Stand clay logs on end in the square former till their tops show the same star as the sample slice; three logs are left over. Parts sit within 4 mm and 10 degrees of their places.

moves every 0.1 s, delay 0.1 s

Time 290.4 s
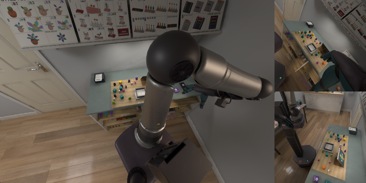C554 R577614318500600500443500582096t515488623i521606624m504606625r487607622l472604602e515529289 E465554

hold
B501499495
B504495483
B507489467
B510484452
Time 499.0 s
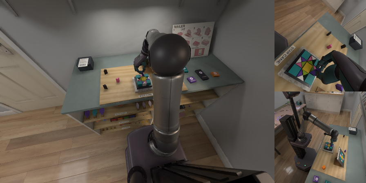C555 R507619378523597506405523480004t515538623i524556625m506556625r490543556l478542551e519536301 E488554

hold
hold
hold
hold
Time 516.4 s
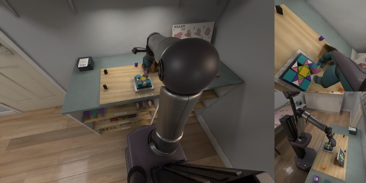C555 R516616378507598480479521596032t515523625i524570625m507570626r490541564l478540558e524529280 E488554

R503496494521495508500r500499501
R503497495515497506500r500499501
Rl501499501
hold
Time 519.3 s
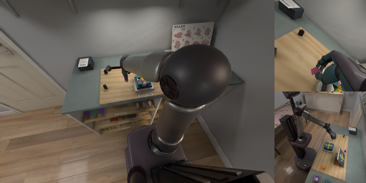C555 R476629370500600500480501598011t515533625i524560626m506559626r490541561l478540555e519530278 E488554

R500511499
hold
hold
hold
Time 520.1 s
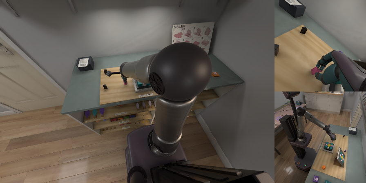C555 R476635369498600502480498598011t515533625i524560626m506559626r490541561l478540555e517530279 E488554

R502503499
hold
hold
hold
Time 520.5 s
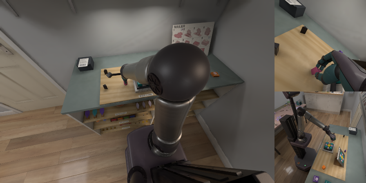C555 R476636369498600503480497598011t515533625i524560626m506559626r490541561l478540555e516530279 E488554

Rt500504499m500498499
Rt500501500i500499500m500499500
Rt500499500i500501500m500501500
Rt500497500i500504500m500503500
Rt500495500i500506500m500505500
Rt500491500i500509500m500510500r500500502l500500502
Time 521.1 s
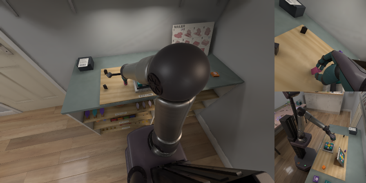C555 R476636369498600503480497598018t515530625i524564626m506562626r490541561l478540555e516530279 E488554

Rt500493500i500506500r500499503l500499503
hold
Rt500499500r500500502
Rr500500502l501500501
R501498499l501500501
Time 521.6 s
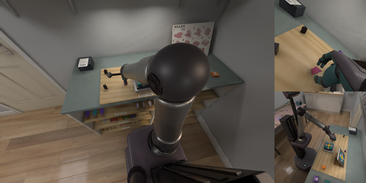C555 R476636369498600503480497598032t514523625i524570626m506570626r490541565l478539559e516530279 E488554

R501493499m500500499
R501487499r500500501
R501483500
R501482500
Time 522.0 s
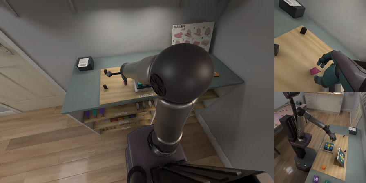C555 R476633369498600503480497598032t514523625i524570626m506570625r490540566l479539559e518530278 E488554

R501486499
R501492499
hold
hold
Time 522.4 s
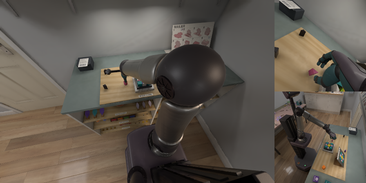C555 R476629369498600503480497598032t514523625i524570626m506570625r490540566l479539559e520529276 E488554

hold
R502494503
R505489510
R511488527500501500500
R517491543
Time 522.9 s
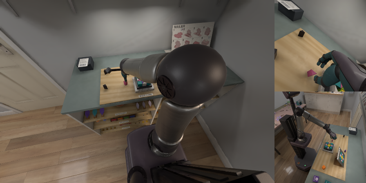C555 R477627373498600503480497598032t514523625i524570626m506570625r490540566l479539559e520529277 E488554

R522496555499501499500
R524498561499502500500
R525498563499502500500
R525499563499502500500
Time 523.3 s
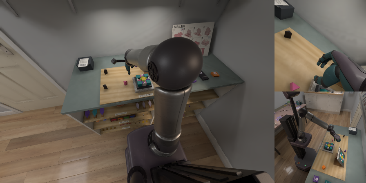C555 R484626391499600501482499598032t514523625i524570626m506570625r490540566l479539559e517532290 E488554

R525500563500502500500
R525502563500502500500
R524505562500502500500
R523509559
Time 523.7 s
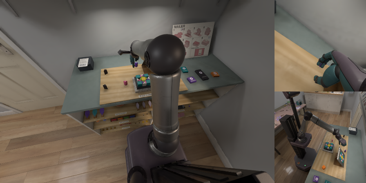C555 R491626413500600500484500599032t514523625i524570626m506570625r490540566l479539559e517539307 E488554

R518513545500501500500
R513515530
R507512514
hold
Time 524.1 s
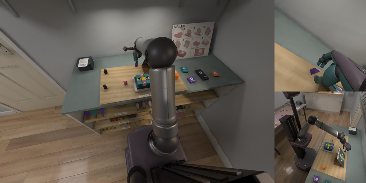C555 R496631425500600500485500599032t514523625i524570626m506570625r490540566l479539559e518545317 E488554

R502502501
hold
hold
hold
R501506499t501507499i500494499m500496500
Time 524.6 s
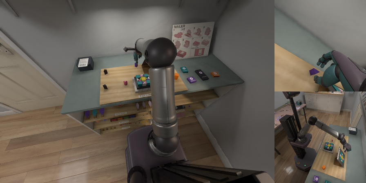C555 R496632425500600500485500599032t514523625i524570626m506570625r490540566l479539559e518546318 E488554

R501512499
R501512499t500506500i500494500m500496501
Rt500504500i500496500m500496500
Rt500503500i500496500m500495500
